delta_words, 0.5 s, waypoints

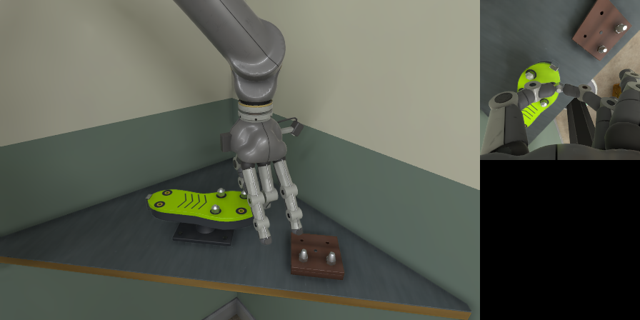R 25 344 484, 0 100 0, 38 0 -93, 12, tips 0 -21 157, 30 111 167, 0 15 160, -30 111 168. Base. Camera 461, -1 47 88, 100 1 0

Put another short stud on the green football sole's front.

R left 26 down 13 away 5 tipaway 0 close 12t500501499i500500500m500497499r500506495 B500500500
